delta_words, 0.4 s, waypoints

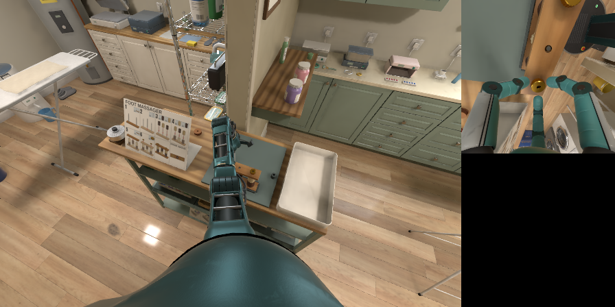R -18 720 512, -12 98 -16, -58 -20 -79, 35, tips 0 -26 152, 22 13 152, -23 13 152. Base. Camera 888, 0 79 61, 100 0 0

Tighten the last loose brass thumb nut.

R right 1 down 1 tipaway 0 close 10t500507500i497498500m505497500
